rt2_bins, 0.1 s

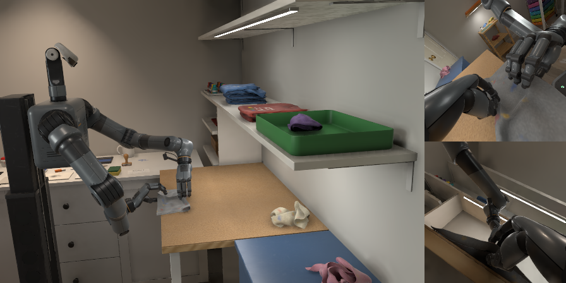R 433 13 866, 92 26 -31, 30 8 95, 19, tips 17 27 124, 25 64 125, 6 63 125, -14 61 121. L 523 5 858, 0 2 -100, 9 100 2, 0, tips 19 -59 116, 25 -65 123, 6 -43 123, -13 -53 121. Base. Camera 427 -1634 1463, 14 97 -22, 99 -15 -4

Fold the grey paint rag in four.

0 127 128 127 128 128 128 228 128 129 128 128 127 128 128 127 128 128 126 128 128 128 128 128 128 128 255 128 128 128 128 128 128 128 128 128 128 128 128 128 128 128
